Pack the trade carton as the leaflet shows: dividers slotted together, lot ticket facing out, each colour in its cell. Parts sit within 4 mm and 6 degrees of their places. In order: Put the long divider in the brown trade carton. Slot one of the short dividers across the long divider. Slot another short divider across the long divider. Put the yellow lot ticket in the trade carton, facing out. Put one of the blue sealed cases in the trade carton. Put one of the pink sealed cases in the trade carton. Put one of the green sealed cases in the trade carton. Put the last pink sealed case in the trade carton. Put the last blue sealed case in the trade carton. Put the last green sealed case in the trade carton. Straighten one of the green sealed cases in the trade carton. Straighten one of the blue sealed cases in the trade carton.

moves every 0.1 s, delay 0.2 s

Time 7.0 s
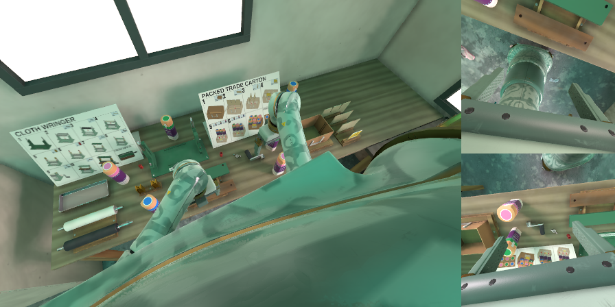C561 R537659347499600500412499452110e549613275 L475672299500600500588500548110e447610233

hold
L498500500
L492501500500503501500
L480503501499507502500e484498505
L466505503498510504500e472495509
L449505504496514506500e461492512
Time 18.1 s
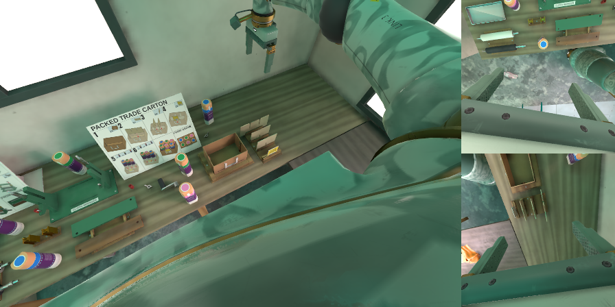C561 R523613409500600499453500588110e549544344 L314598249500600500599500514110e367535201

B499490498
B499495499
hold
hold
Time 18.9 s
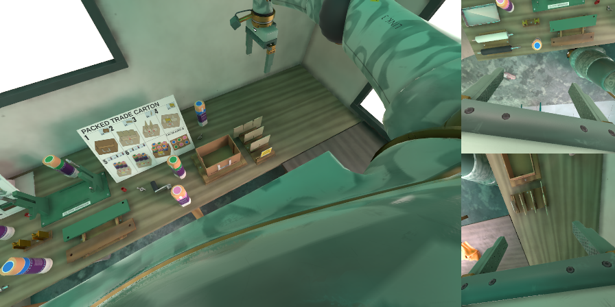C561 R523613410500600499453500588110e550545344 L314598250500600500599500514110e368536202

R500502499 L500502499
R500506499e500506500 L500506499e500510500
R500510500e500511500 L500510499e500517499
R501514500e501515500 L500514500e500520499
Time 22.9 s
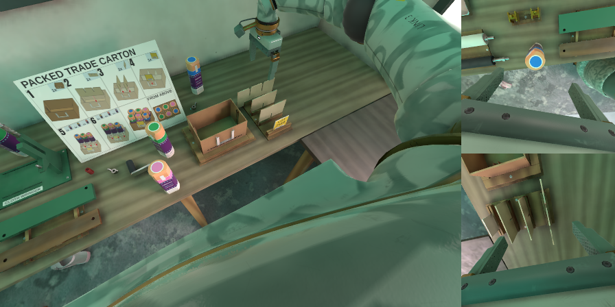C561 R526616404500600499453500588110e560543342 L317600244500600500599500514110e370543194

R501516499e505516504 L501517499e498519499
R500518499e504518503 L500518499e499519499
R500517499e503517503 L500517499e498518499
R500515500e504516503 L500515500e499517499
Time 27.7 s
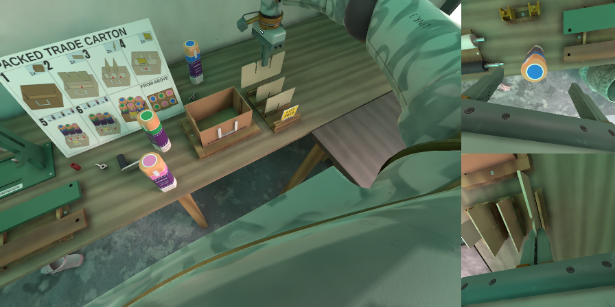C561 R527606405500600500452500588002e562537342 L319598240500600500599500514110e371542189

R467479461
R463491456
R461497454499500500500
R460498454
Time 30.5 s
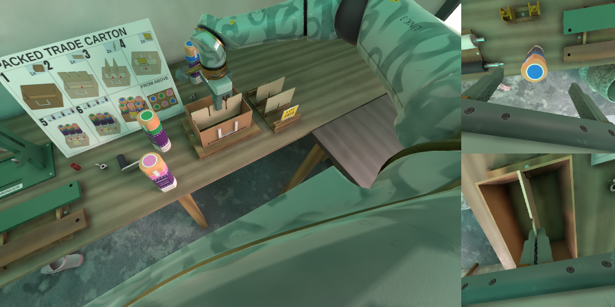C561 R488622361499600500452500588002e555545341 L319598240500600500599500514110e371542189

R500506500
hold
R501500499
hold
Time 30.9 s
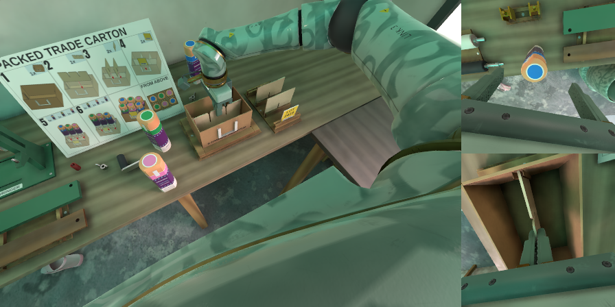C561 R488625361499600500452500588002e555547341 L319598240500600500599500514110e371542189

R501500500500500500518
R500499500
hold
hold
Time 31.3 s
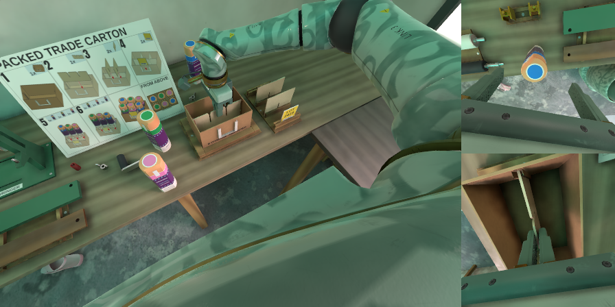C561 R488625361499600500452499588020e555547341 L319598240500600500599500514110e371542189

R500498500
R500493500
R501486500
R501475500
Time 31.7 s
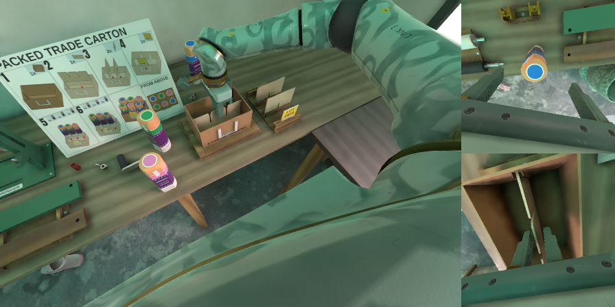C561 R488624361499600500452500588020e555547341 L319598240500600500599500514110e371542189

R504469503
R519472513
R534480523
R545489530
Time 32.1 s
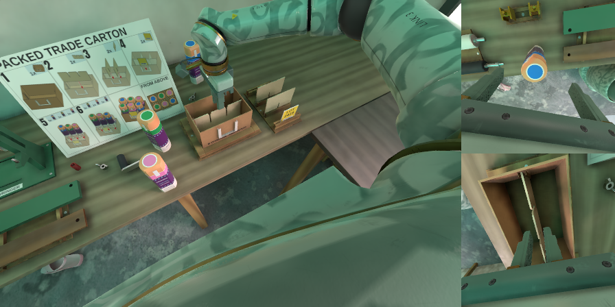C561 R492613364499600500452499588020e560540342 L319598240500600500599500514110e372542189

R550496533499500499500
R550499533
R547499532
R541499528
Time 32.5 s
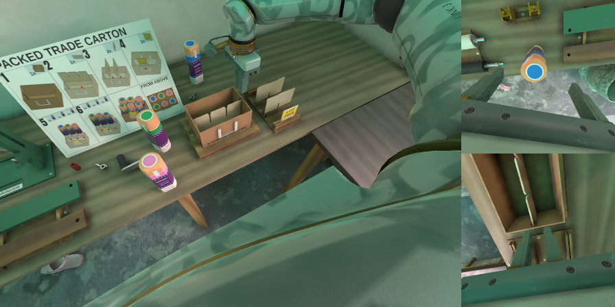C561 R512610377500600500452500588020e572537340 L319598240500600500599500514110e371542189

R534500523
R525500517
R517500511
R509499505
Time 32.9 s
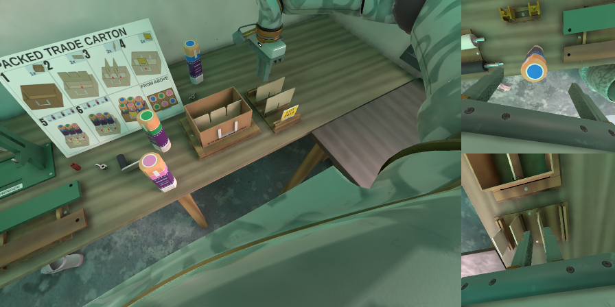C561 R527610388500600500452500588020e577537338 L319597240500600500599500514110e371542189

hold
hold
hold
R500509500
R500518500
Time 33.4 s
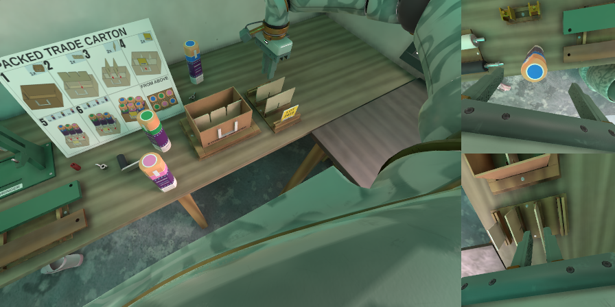C561 R529610389500600500452500588020e578537338 L319598240500600500599500514110e371542189

R501526500
R501528500
R500525500
R500518500
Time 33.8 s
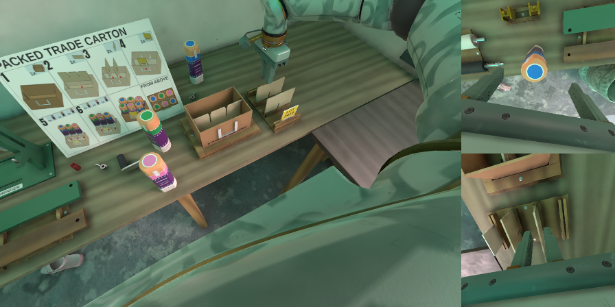C561 R529618389500600500452500588020e576542339 L319598240500600500599500514110e371542189

R500509499
R500502499
hold
hold
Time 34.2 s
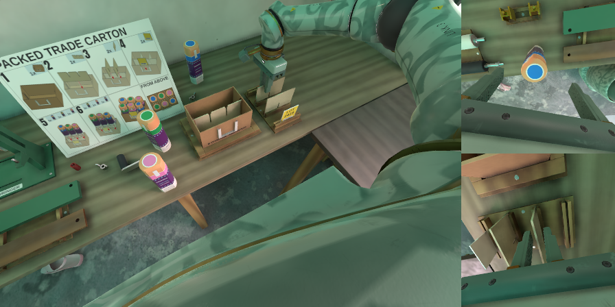C561 R529625389500600500452500588020e575545339 L319598240500600500599500514110e371542189

hold
R500500500500500500480
hold
hold
hold
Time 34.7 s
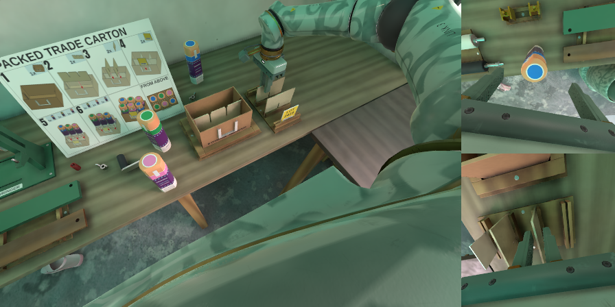C561 R529625390500600500452500588002e575545339 L319598240500600500599500514110e371542189

R501498499
R501491499
R500481499
R500468500
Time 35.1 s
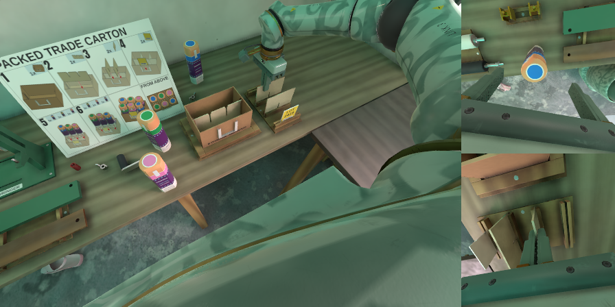C561 R529624389500600500452500588002e575544338 L319598240500600500599500514110e371542189

R499458499500499500500
R493450493500490500500
R485449486499478500500
R475462478499465500500
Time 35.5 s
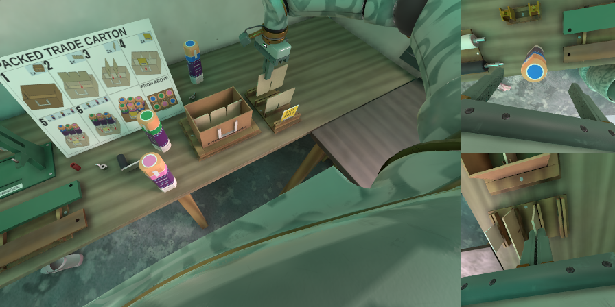C561 R528607388500600501447499585002e579536338 L319597240500600500599500514110e371542189

R469479472499456500500
R466490470499452500500
R466494469498452500500
R466495469498452501500
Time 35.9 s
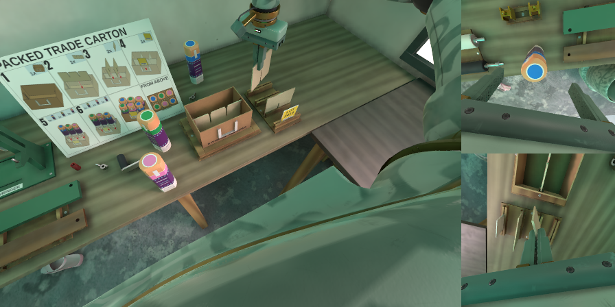C561 R516596377501600501408500540002e576529339 L319598240500600500599500514110e371542189

R468496470498453501500
R471498473499457500500
R475501476499464500500
R484507485499477501500
